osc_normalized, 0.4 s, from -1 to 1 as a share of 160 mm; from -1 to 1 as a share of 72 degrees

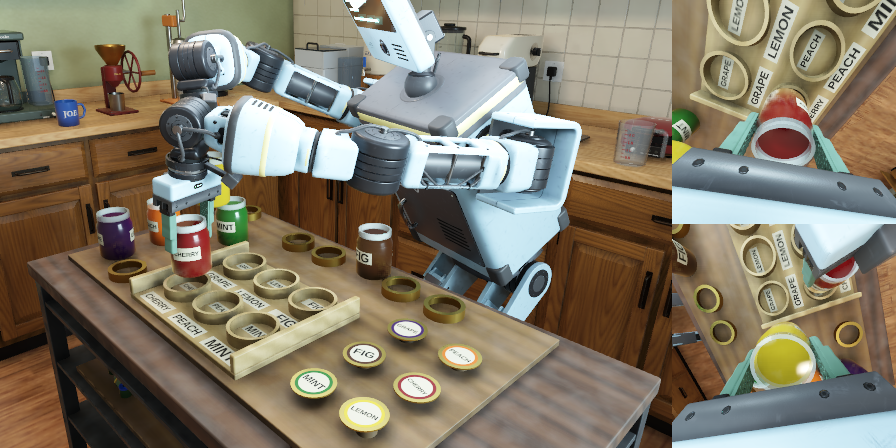R 589 -59 204, -2 17 -98, 99 13 0, 69. L 674 58 127, 4 -11 -99, 90 43 -2, 69. Base. Camera 923 970 516, -48 -80 -37, -86 51 1

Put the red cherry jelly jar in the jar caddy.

[0.000, 0.000, 0.000, 0.000, 0.000, 0.000, -0.05, 0.049, -0.051, -0.005, 0.005, 0.000, 0.043, -0.05, 0.000, 0.000, 0.000]
